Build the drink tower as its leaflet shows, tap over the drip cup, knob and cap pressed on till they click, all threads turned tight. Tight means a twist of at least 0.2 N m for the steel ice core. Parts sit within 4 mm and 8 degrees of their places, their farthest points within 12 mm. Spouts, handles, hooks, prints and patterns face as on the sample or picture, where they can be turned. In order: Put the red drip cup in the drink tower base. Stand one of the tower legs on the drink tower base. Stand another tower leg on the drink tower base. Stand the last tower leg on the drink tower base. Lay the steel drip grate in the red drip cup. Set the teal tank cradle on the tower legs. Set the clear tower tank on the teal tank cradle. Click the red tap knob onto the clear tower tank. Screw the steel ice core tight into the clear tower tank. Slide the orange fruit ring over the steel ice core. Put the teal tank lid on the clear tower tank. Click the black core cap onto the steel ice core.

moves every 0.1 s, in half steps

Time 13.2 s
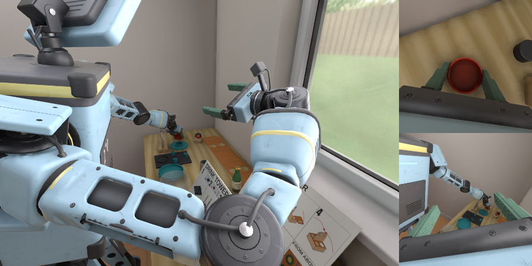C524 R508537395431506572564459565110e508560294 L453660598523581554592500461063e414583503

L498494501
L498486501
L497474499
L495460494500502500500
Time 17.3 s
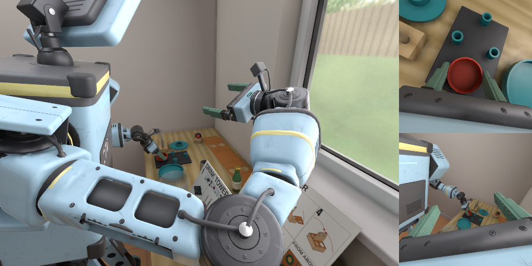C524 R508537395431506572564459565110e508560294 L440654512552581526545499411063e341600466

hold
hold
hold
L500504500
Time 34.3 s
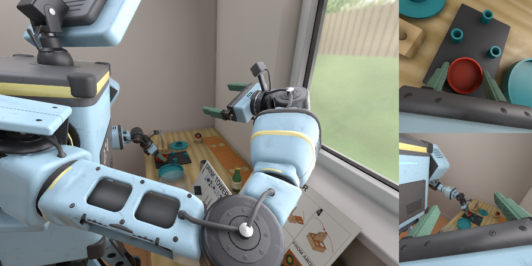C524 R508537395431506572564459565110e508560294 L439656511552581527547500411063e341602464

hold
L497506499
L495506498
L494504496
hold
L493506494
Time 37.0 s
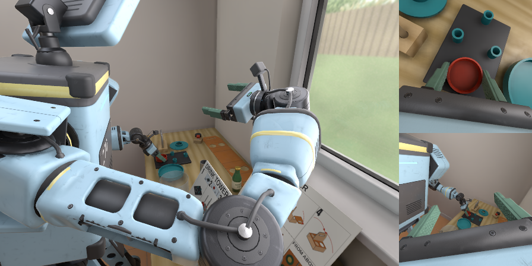C524 R508537394431506572564459565110e508560294 L439656511553580529548500412063e341603462

hold
hold
hold
hold
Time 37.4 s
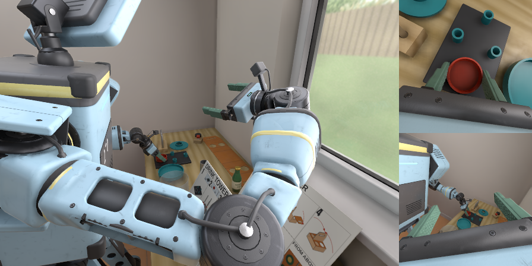C524 R508537395431506572564459565110e508560294 L439656511553580528548499412063e341603462

hold
L498502501499500503528
hold
hold
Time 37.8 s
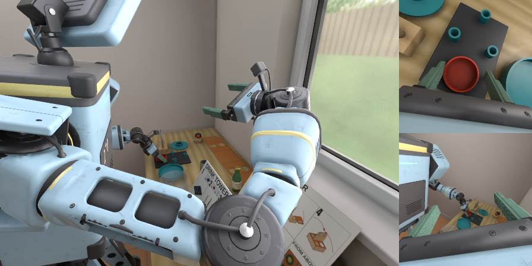C524 R508537395431506572564459565110e508560294 L439655510552581527547499412087e341603463

hold
hold
hold
hold
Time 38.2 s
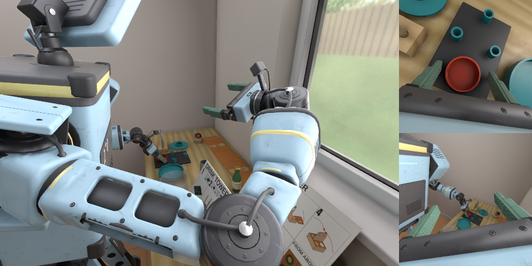C524 R508537395431507572564459565110e508560294 L439656511552581528548500412091e341603463

hold
hold
L496496500
L492490497
L485480491
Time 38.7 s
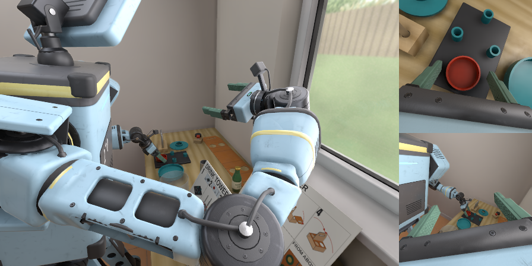C524 R508537395431507572564459565110e508560294 L438655511552581528548500412091e340602463

L480468489
L473458494500496500500
L469450503502492499500
L467444519501488497500
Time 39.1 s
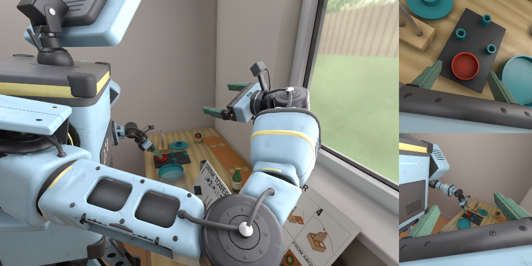C524 R508537395431506572564459565110e508560294 L432646510551581529550500413091e335598460

L470442535501482497460
L477444556504474498460
L482448572503466497460
L490456575503464497500e526514524
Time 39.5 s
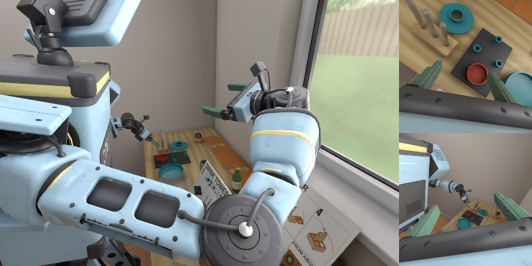C524 R508537395431506572564459565110e508560294 L427634521547579540565500424091e335598461

L496462574504466498500
L502472565504470498500
L505482550503476497462
L506490532504484498500
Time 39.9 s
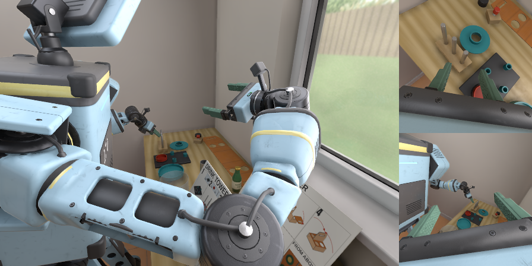C524 R508537395431506572564459565110e508560294 L427627535538577551581499441049e342601467

L504494520502490499500
L502498510
hold
hold
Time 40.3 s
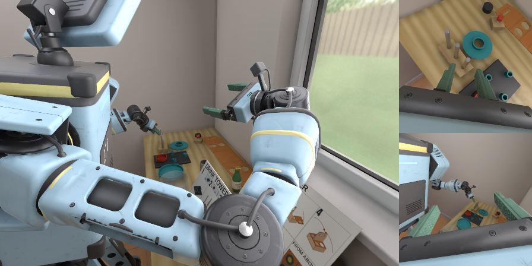C524 R508537395431506572564459565110e508560294 L428626537536577553583499444039e344602468

L503504501
L504510505
L509520511
L516528517
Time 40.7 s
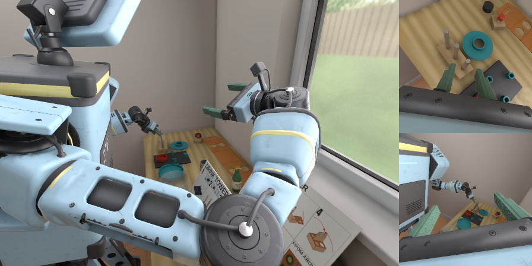C524 R508537395431506572564459565110e508560294 L429629539536577553583500444039e345603469

L521536522501500502500
L522542525
L520540524
L517532519
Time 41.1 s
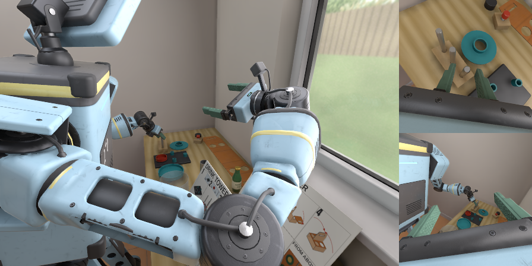C524 R508537395431507572564459565110e508560294 L434638544535577554583500444039e350605471

L512520512
L506512508
L503506503
hold
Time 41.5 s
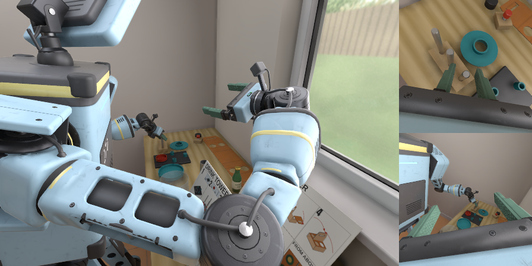C524 R508537395431507572564459565110e508560294 L435640546536577554583500444039e353606472

hold
L500500500500500500461
hold
hold
hold
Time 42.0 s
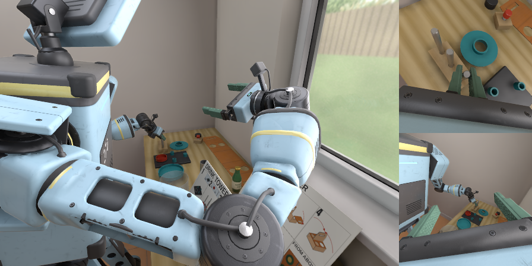C524 R508537395431506572564459565110e508560294 L435640546535577554583500444013e353606472

hold
hold
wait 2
L498494501
L497484499
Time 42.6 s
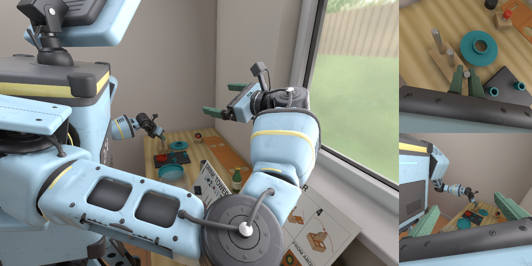C524 R508537395431506572564459565110e508560294 L435640546536577554583500444012e353606472

L500468500
L502456499
L505446496500502500500
L509444490500506500500
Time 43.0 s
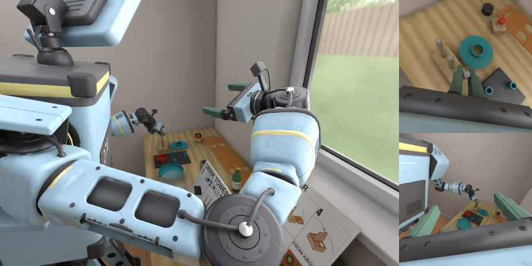C524 R508537395431506572564459565110e508560294 L435631545536576553583500444012e352604475

L521454478500514500500
L534470463500520500500
L548488446500528500500
L558500435500534500500
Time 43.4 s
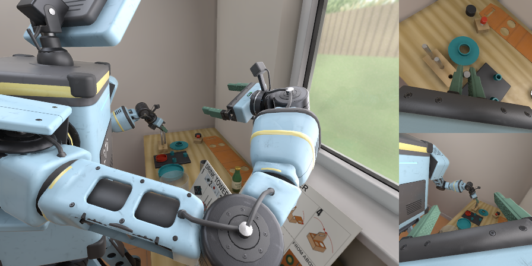C524 R508537395431506572564459565110e508560294 L442624537543577548574501432012e352601478

L563506430500538500500e503490516
L561506431499538498500e506488519
L553506437499534498500
L546506447500528500500
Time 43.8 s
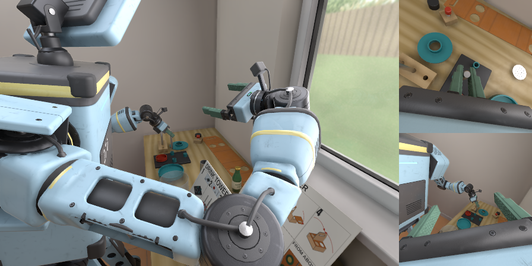C524 R508536395431507572563459565110e508560294 L455625523555576534553500415012e353599481

L531506462500520500500
L518502477500512500500
L507500490
hold
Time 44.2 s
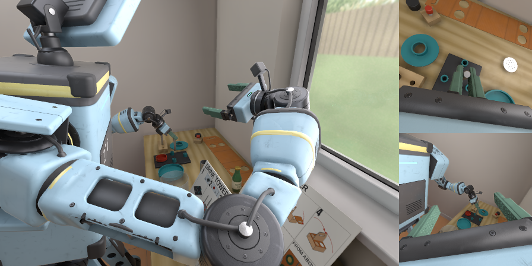C524 R508537395431506572564459565110e508560294 L460626517557577529544501410012e355599483

L500500500
hold
L503500501
L513504505
L527512512
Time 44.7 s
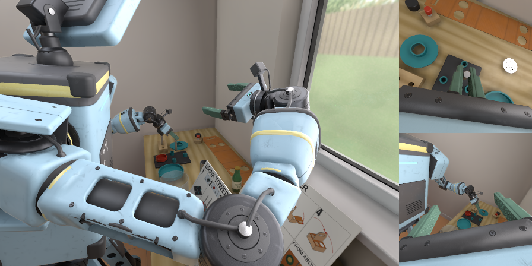C524 R508537395431507572564459565110e508560294 L462627518557577529544501410012e356600483

L546520519
L558524522499502498500
L553520520
L537514514
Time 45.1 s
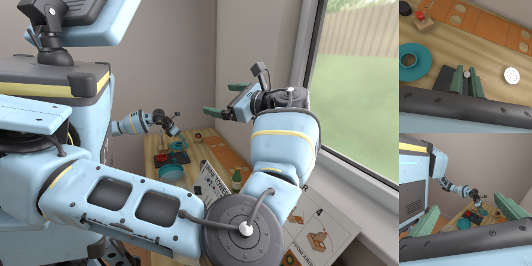C524 R508537395431507572564459565110e508560294 L473632522558576528544500410012e366601487

L518506507
hold
hold
L499500498
L500506500
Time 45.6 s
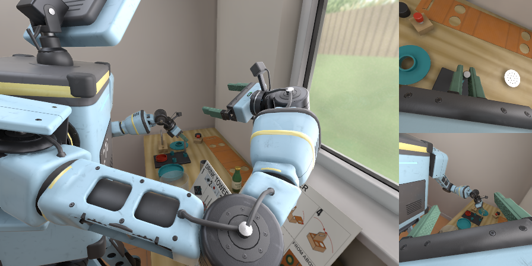C524 R508537395431507572564459565110e508560294 L474632523558576528544500410012e368602487

L500510500
L500512500
L499512498
L499512498
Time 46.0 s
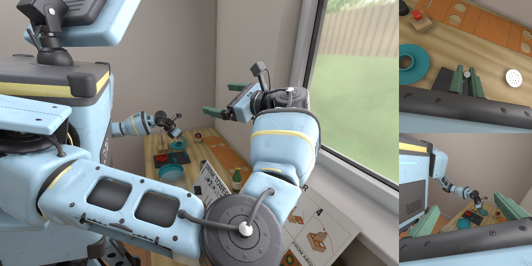C524 R508537395431506572564459565110e508560294 L474634523558576528544500410012e368603487

L500512500
L500516500500500500500
L500520500
L500526500
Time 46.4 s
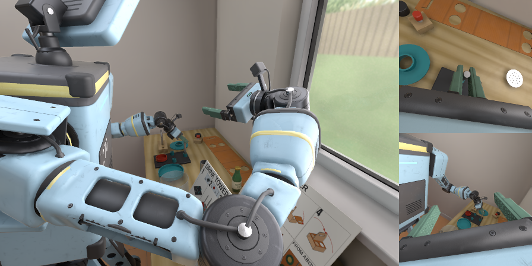C524 R508537395431506572564459565110e508560294 L474635523559575529544501410012e368603486

L499530498
L499536498
L497536499
L497538499
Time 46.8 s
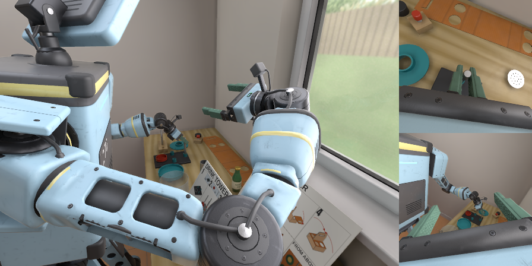C524 R508537395431506572564459565110e508560294 L474636523560575530544501410012e368604485

L497540497
L497542497
L497538499
L497536499
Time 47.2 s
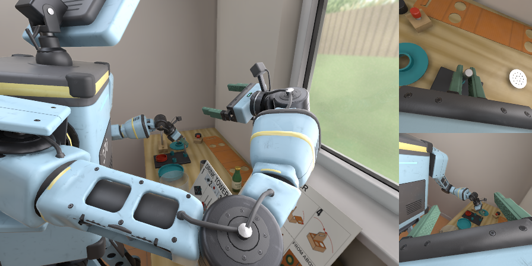C524 R508537395431506572564459565110e508560294 L474638523560575530544501410012e368604484

L497540497
L497542497
L497542497
L497540497
